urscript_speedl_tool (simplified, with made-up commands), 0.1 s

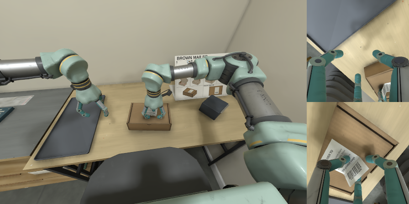R 2 444 341, 0 100 2, 0 2 -100, 45, tips 0 -30 147, 26 15 146, -27 16 147. L -271 391 323, 0 100 0, -3 0 100, 81, tips 0 49 147, 42 -24 147, -42 -24 146. Base. Camera 531, 0 72 70, 100 0 0

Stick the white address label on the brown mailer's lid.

right: speedl(in_tool([0.034, -0.004, -0.010, -0.25, 0.00, -0.17]), a=5)
right: rq_move(174)
right: set_thumb([0.000, -0.004, 0.009])
right: set_index([0.000, 0.000, 0.000])
right: set_middle([0.000, 0.000, 0.000])
left: speedl(in_tool([0.000, 0.000, 0.000, 0.00, 0.00, 0.00]), a=5)
left: rq_move(108)
left: set_thumb([0.000, 0.000, 0.000])
left: set_index([0.000, 0.000, 0.000])
left: set_middle([0.000, 0.000, 0.000])
set_base([0.000, 0.000, 0.00])
